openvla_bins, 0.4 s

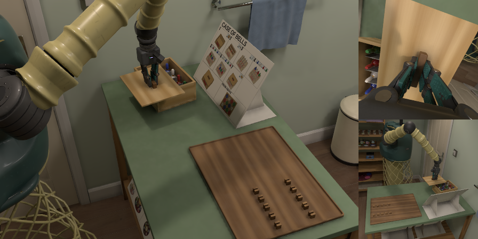R -115 -161 1759, 4 79 62, -89 30 -33, 16. Base. Camera 1125, -4 -78 -62

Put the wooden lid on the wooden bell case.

114 94 182 128 126 127 1 128 128 128
